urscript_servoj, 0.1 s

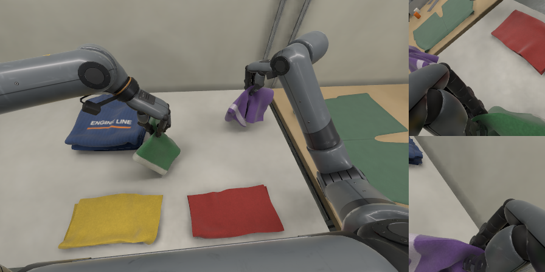R joints 29 36 -5 116 46 -89 7, 604 -218 1018, 11 5 -99, 89 44 12, 2, tips 19 31 123, 24 50 125, 6 48 125, -13 48 121. L joints 77 82 -65 131 115 -61 -28, 435 112 1002, 0 13 -99, 1 99 13, 3, tips 13 -30 123, 24 -49 124, 6 -50 125, -13 -48 121. Torso joints 618. Base. Head -5 52. Camera 125 -6 1365, 61 -5 -79, -9 -100 0
servoj([0.5142, 0.6262, -0.0945, 2.0223, 0.7998, -1.5610, 0.1297]) # right
rq_move(251) # right
set_thumb([0.019, 0.031, 0.123]) # right
set_index([0.024, 0.050, 0.125]) # right
set_middle([0.006, 0.048, 0.125]) # right
set_ring([-0.013, 0.048, 0.121]) # right
servoj([1.3395, 1.4373, -1.1320, 2.2932, 2.0073, -1.0726, -0.4849]) # left
rq_move(248) # left
set_thumb([0.013, -0.030, 0.123]) # left
set_index([0.024, -0.049, 0.124]) # left
set_middle([0.006, -0.050, 0.125]) # left
set_ring([-0.013, -0.048, 0.121]) # left
set_torso([0.618])
set_base([0.000, 0.000, 0.0000])
set_head([-0.0856, 0.9085])

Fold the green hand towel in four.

servoj([0.4928, 0.6447, -0.0431, 2.0335, 0.8923, -1.5806, 0.0466]) # right
rq_move(255) # right
set_thumb([0.023, 0.071, 0.103]) # right
set_index([0.022, 0.024, 0.110]) # right
set_middle([0.006, 0.035, 0.117]) # right
set_ring([-0.012, 0.048, 0.121]) # right
servoj([1.3486, 1.4294, -1.1398, 2.2987, 1.9856, -1.0889, -0.4638]) # left
rq_move(255) # left
set_thumb([0.022, -0.073, 0.102]) # left
set_index([0.022, -0.025, 0.111]) # left
set_middle([0.006, -0.036, 0.117]) # left
set_ring([-0.013, -0.047, 0.121]) # left
